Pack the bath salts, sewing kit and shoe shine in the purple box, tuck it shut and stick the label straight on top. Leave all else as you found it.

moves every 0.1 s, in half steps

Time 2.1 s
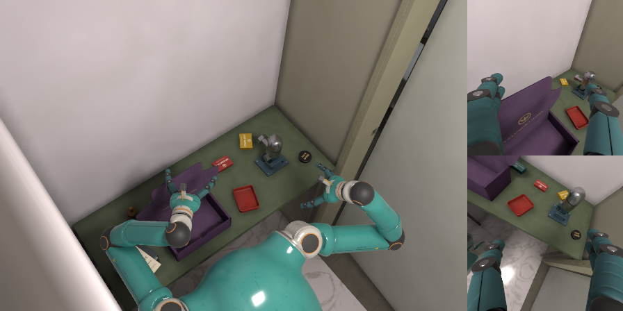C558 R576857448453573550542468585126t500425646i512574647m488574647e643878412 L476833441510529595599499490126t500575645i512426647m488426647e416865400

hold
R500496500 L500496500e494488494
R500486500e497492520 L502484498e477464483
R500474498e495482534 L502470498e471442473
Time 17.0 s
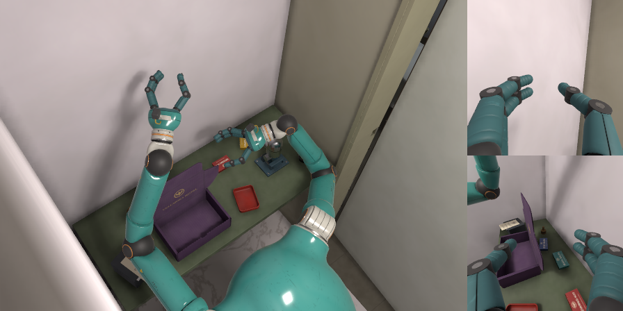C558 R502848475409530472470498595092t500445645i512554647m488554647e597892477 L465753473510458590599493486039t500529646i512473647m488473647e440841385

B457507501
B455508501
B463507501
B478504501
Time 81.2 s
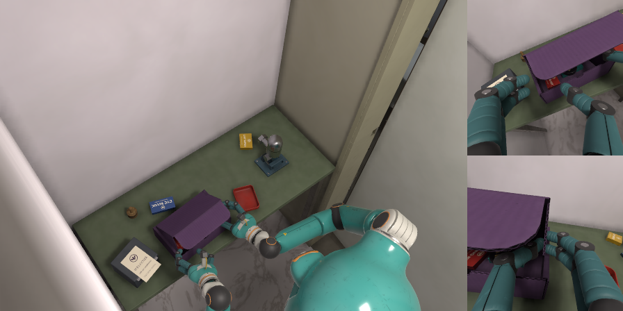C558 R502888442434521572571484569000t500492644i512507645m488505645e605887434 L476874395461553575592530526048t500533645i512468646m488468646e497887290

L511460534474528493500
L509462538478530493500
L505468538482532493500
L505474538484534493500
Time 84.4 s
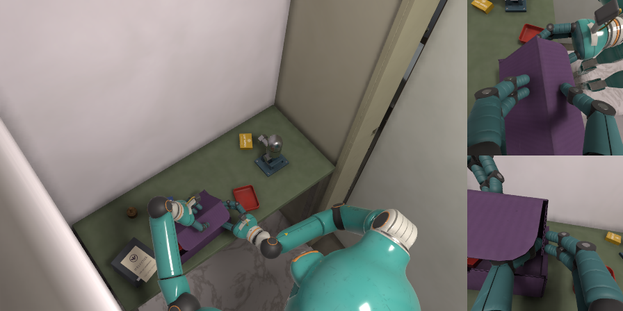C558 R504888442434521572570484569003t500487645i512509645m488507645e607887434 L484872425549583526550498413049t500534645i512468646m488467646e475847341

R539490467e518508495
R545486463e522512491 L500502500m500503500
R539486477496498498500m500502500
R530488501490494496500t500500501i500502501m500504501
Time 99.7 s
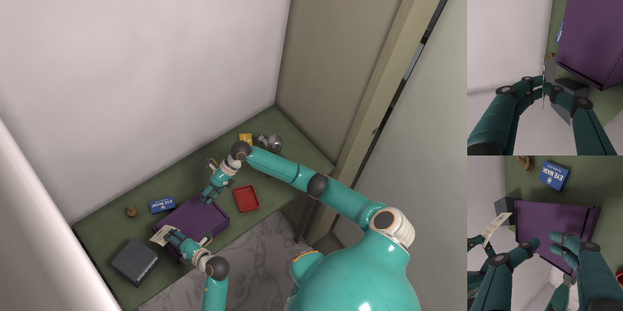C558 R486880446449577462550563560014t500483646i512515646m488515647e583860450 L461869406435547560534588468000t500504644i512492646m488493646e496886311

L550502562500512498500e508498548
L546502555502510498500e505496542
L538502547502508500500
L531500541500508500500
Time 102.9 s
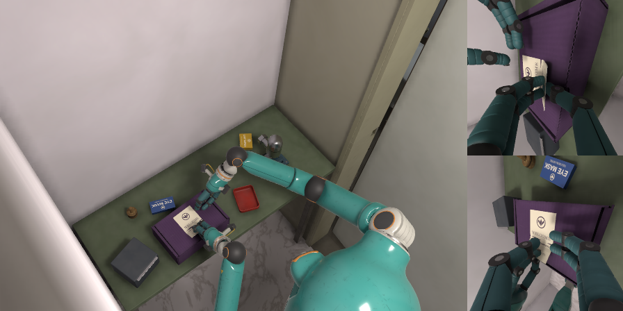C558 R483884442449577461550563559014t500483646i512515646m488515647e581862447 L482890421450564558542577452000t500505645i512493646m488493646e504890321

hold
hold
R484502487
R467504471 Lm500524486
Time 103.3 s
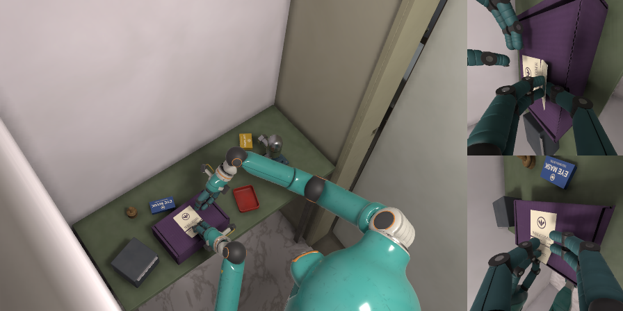C558 R482884441449576461550563559014t500483646i512515646m488515647e580861447 L482890421450564558542577452000t500505645i512493645m488493646e504890321

R459506463
R459508463
R465512473
R475514481
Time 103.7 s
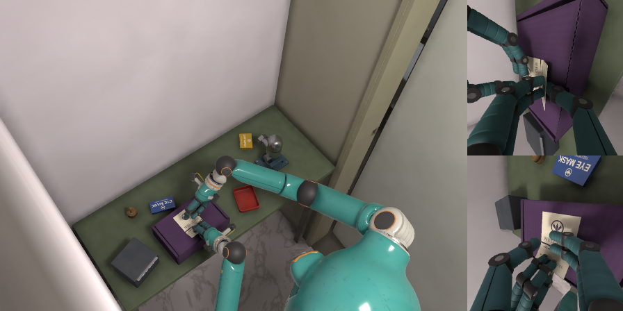C558 R473886434449577461550563559014t500483646i512515646m488515647e573860442 L482891421450564558542577452000t500505645i512493645m488493646e504890321

R486520488
R494524494
R498522498
R498516500
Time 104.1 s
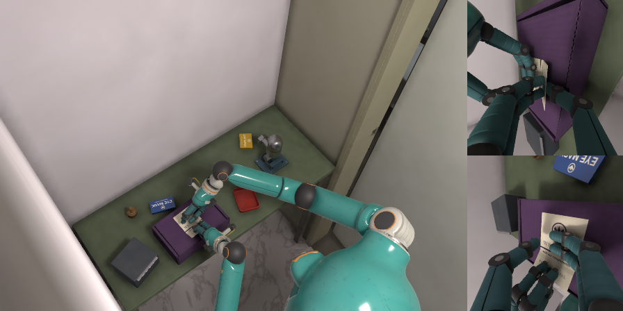C558 R472890432449577461550563559013t500483646i512515646m488513646e572861440 L482890421450564558542577452000t500505645i512493645m488494646e504890321

hold
Rm500504501
Rm500505502
Ri500501500m500506502
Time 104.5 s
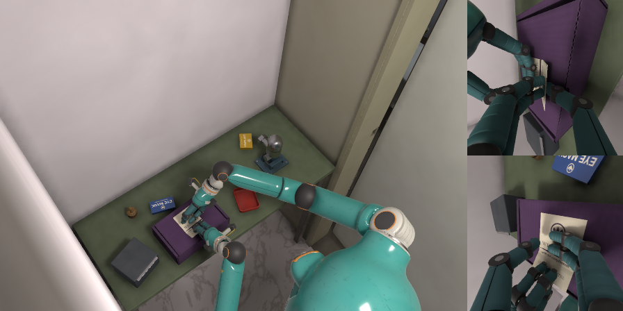C558 R472890433449577462550563559012t500483646i512514646m488511645e572861440 L482891421450564558542577452000t500505645i512493645m488493646e504890321

Lt500484492i500516492m500519490
R498512500m500507503 L498502500t500495498i500505498m500507497
R498514500m500508503 L498498500t500501500i500499500m500499500
R498516498i500501501 L498494502t500502500i500498500m500498500
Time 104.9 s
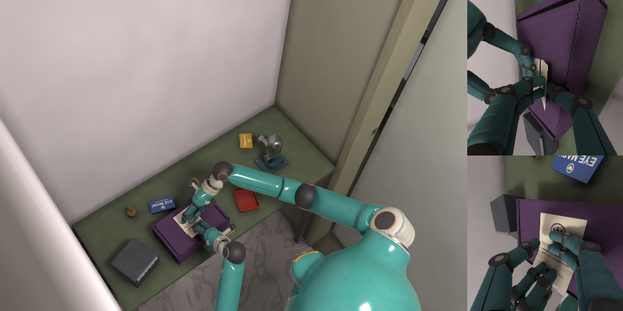C558 R472890433449577462550563559012t500483646i512514646m488511646e572861440 L482890421450564558542577451000t500506645i512492646m488493647e504889321

R498518498i500502501m500509503 L498492502t500503500i500497500m500497500
Rm500510503 L498490500t500504500i500496500m500496500
Rm500511503 L498490500t500509499i500494500m500493500
Ri500503501m500512503 L498488500t500509499i500495501
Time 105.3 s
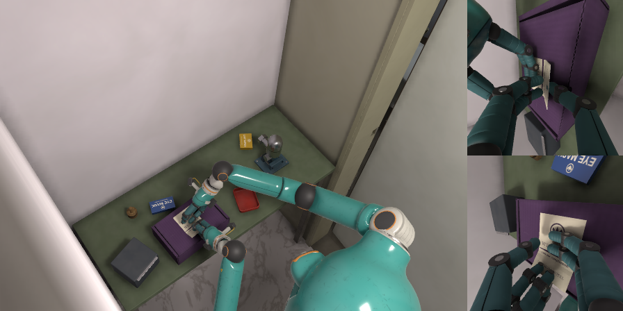C558 R472890433449577462550563560011t500483646i512514646m488511646e572861440 L482889421450564558542577451007t500513646i512488646m488489646e503889322

Rm500513503 L500488498t500508499
Rm500514504 L502488498t500505499
Rm500515504 L502488498t500502499i500499500
Ri500504502m500516504 L502488498
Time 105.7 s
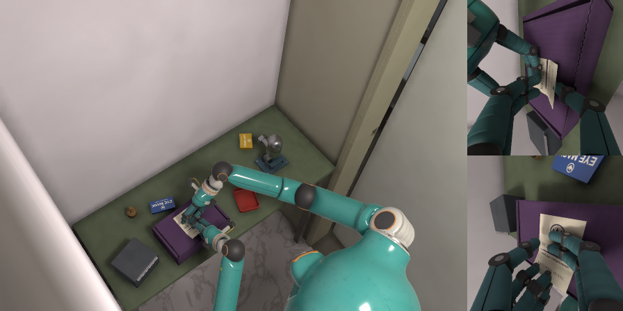C558 R472890432449577462550563559011t500483646i512513646m488511646e572861440 L481887421450564558542577451019t500522646i512485647m488485646e503888323

L502488496t500497499
Ri500505502m500517504 L504490496t500496498
Rm500518504 L504490496t500495498
Ri500505501m500518504 L504490498t500494498
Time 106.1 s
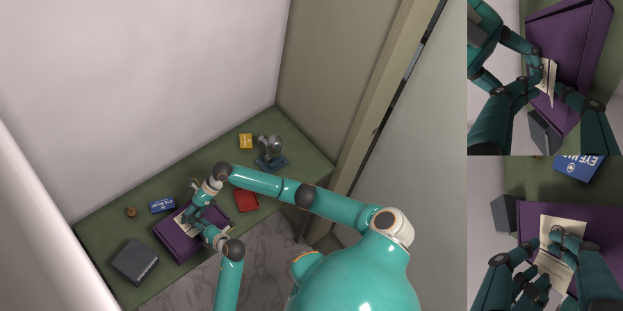C558 R471890432449577462550563559012t500483646i512514647m488512646e572861440 L481886421450564558542577451019t500521646i512485646m488485646e503888324

Rm500519504 L504490498t500494498
Ri500505501 L504490498t500493498
Rm500520504 L504488496t500493498
Lt500493498
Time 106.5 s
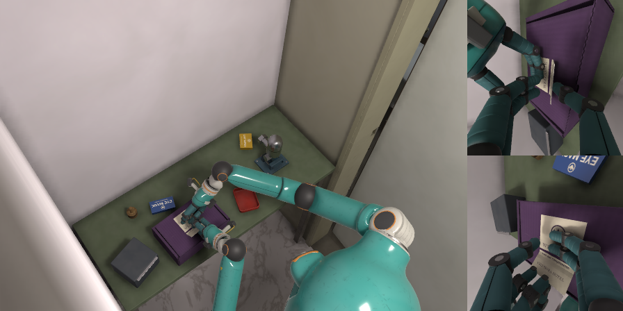C558 R471890432449577461550563559013t500483646i512515647m488512646e572861440 L482885421450564558542577451018t500520646i512485646m488485646e502888324

Rm500520504 L504490496t500493497
Rm500521504 L506490494t500493497
L506490494t500493497
Rm500521505 L506490494t500492497
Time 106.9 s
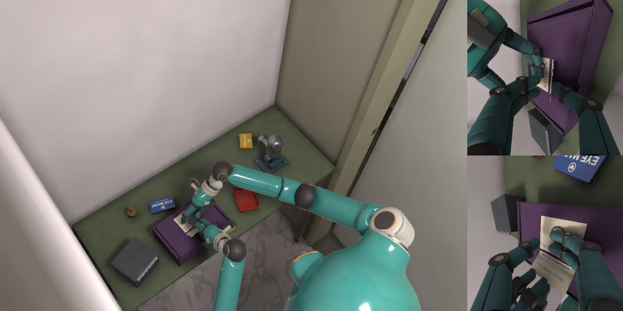C558 R471890432449577461550563559014t500483646i512515647m488513646e572861440 L482885420450564558542577451016t500518646i512485646m488485646e503888324

R500520504m500521505 L506490494
Rm500522505 L508490492t500492497
L508492492
L508492494t500492496
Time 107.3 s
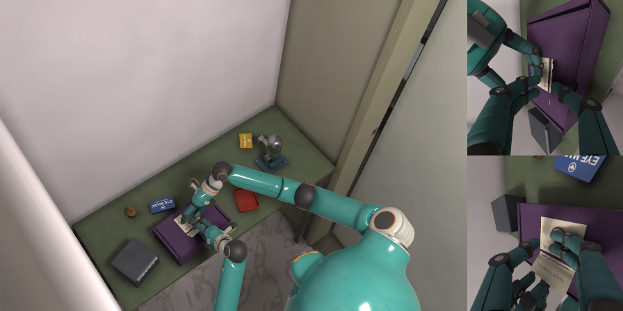C558 R471890432449577461550563559014t500483646i512516647m488514646e572861440 L483884419450564558542577451015t500517646i512485646m488485646e503888323

Rm500522505
Lt500497498
Rm500523505 Lt500504502
Ri500502501 L496502502t500505503
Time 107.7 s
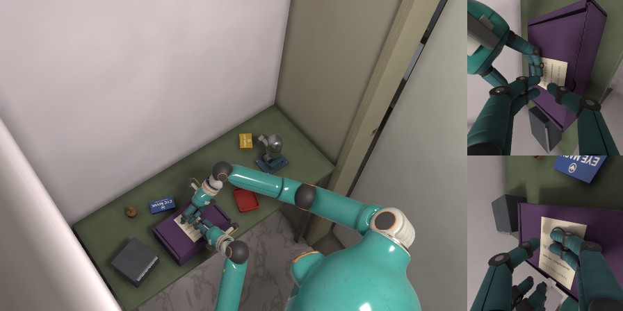C558 R471890432448576461550564559014t500483646i512516647m488514646e572861440 L484883418450564558542577451010t500512643i512485646m488485646e503888323

Lt500504502
L496502502
Rm500524505 L494502502
Lt500501500
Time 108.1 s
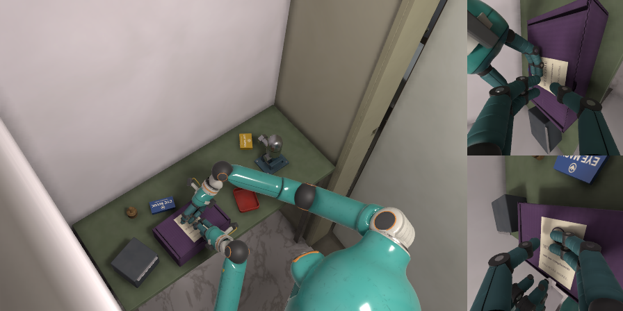C558 R471890432448576461550564559014t500483646i512516647m488514646e572861440 L483883419450564558542577451014t500516645i512485646m488485646e503888323

Ri500501501 L496500502
hold
Rm500525505
R498520504i500501500 L500500496t500507500i500493500m500493500
R492518510500498500500 L501494478t500515500i500484500m500485500
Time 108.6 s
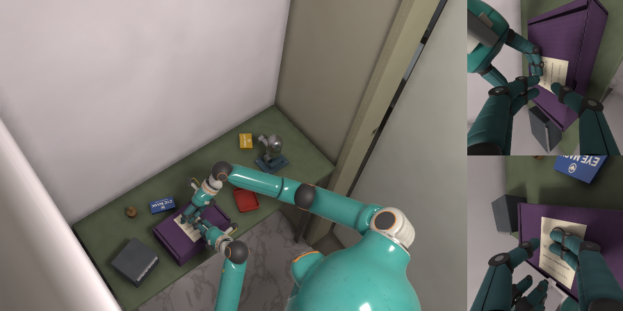C558 R471890432449576461550564559014t500483646i512516647m488514646e572861440 L484883418450564558542577451021t500520645i512482646m488482647e503888323

R488516514500496500500 L501490462t500516500i500483500m500483500
R487516516i500500499m500525505 L497486456m500488500
R491518516502500500500 L489482456
R498518508i500499500m500525505 L479478461t500502500
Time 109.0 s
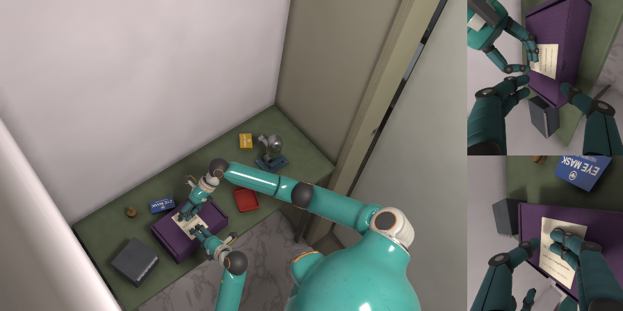C558 R469890434449576460549564560015t500483646i512516646m488515647e569857439 L482879408450564558542577452049t500533645i512467647m488468647e502889317

R506518498i500499500 L473478465
R516518487 L469478467
R523520477 L469478467
R529520471e530530505 L469478469e477486479
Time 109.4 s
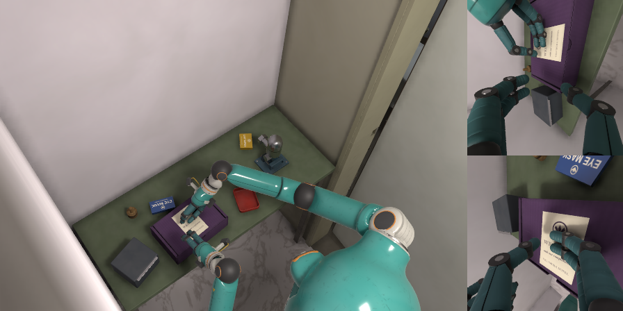C558 R471889431448576461548563560015t500483646i512515647m488515647e571860440 L476874400450564558542577451049t500534645i512467646m488467647e498888312

R531520469m500524504 L473480473
R531520469 L477484479
R531520469 L485490484
R529520471
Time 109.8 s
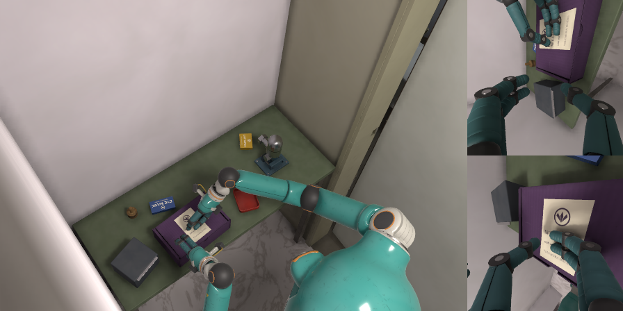C558 R477889425448576461548563560015t500483646i512515647m488516647e577865440 L472871396450564558542577451049t500534645i512467646m488467647e495886309

R525520475m500523504
R519520481 L498500500
R514520488
R510520492
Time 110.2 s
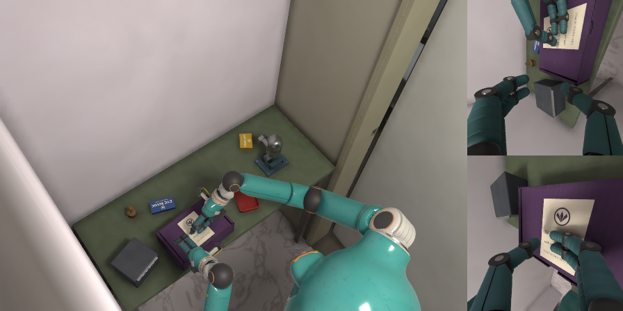C558 R480890422448576461548563561015t500483646i512515647m488516647e580868440 L472871396450564558542577451049t500534645i512467646m488467647e495886309

hold
Rm500522504
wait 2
R506520496498500498500
L502500500
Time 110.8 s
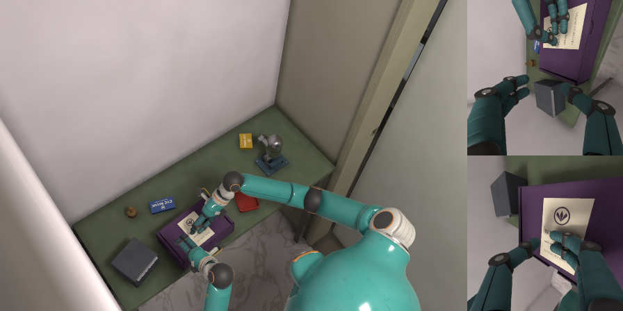C558 R480890422448576461548564560015t500483646i512515647m488515647e580868440 L472871396450564558542577451049t500534645i512467646m488467647e495886309

Rm500522504
hold
hold
R506498498t500494500i500506500m500529502
R508476500500500498500t500486500i500515500m500540500
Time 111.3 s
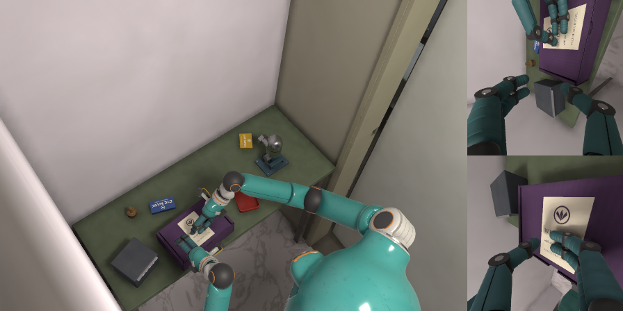C558 R480889422449576460548564560018t500482646i512516647m488519647e580868440 L472871396450564558542577451049t500534645i512467646m488467647e495886309

R516460511504500502500t500483500i500517500m500542497 L500500500
R527458523506500504500m500532495
R543462539508502508500m500514496
R554466546512502510500m500485501
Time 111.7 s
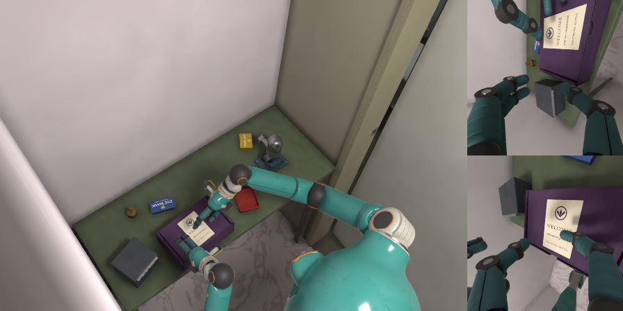C558 R486880427446576465547562563062t500466646i512532647m488559645e584867445 L472871396450564558542577452049t500534645i512467646m488467647e495886309

R558468550512500512500m500476502
R556470548512500510500m500477502
R545478541510500508500
R537482531508500506500
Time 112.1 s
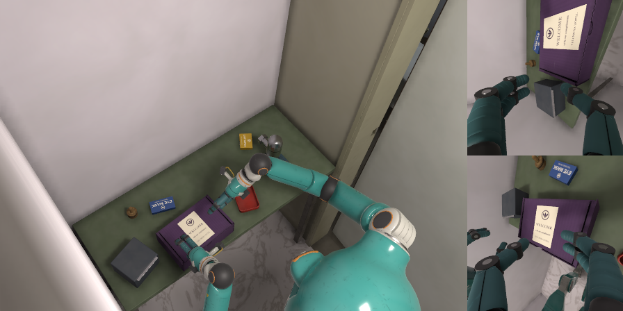C558 R498873437440575472543559568051t500466646i512533647m488536647e595868451 L472871396450564558542577451049t500534645i512467646m488467647e495886309

R527488523506500504500
R519492517504500504500
R510496510
hold
